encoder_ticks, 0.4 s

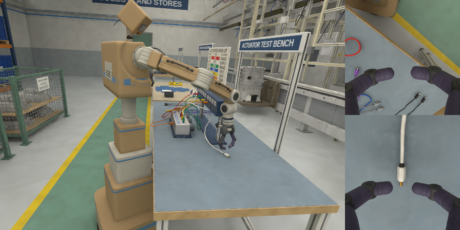R joints 69 51 -95 52 -64 -6 90, 399 -546 43, 1 -14 -99, 100 5 0, 25, tips 0 -21 130, 0 20 131. L joints 114 61 -111 127 -83 8 82, 302 360 240, 0 0 -100, -29 96 0, 22, tips 0 19 130, 0 -19 131. Torso joints 598. Base. Camera -373 -1212 550, 49 81 -32, 87 -50 5
2828,2623,973,2640,1316,1979,3069,25,0,-21,130,0,20,131,3340,2741,784,3497,1109,2144,2982,22,0,19,130,0,-19,131,598,0,0,2048

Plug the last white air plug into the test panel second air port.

2771,2562,961,2527,1380,2014,3031,15,0,-16,128,0,13,128,3341,2741,784,3498,1109,2144,2982,22,0,20,130,0,-20,131,597,0,0,2048
